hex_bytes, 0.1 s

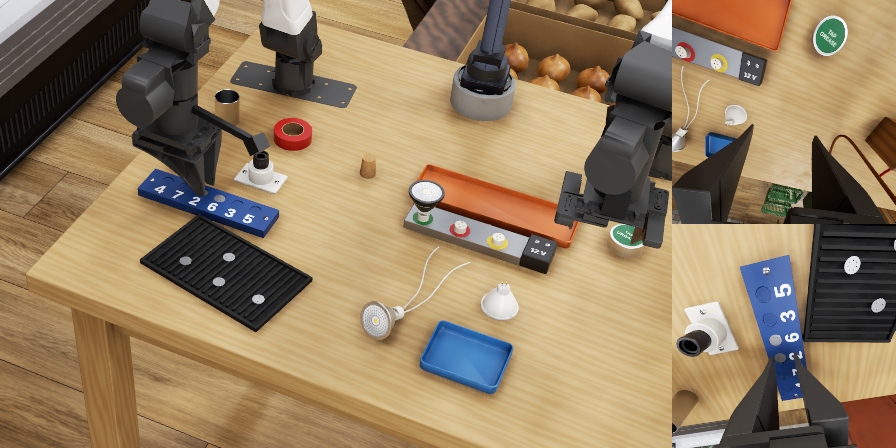R -126 1015 1206, -2 100 -1, -40 -2 -92, 25. L 391 929 1050, -3 100 -6, 96 2 -29, 75. Camera 1054, 4 67 74, 100 -6 0

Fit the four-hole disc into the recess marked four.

8918787D580082B804A9C800800800800800800000
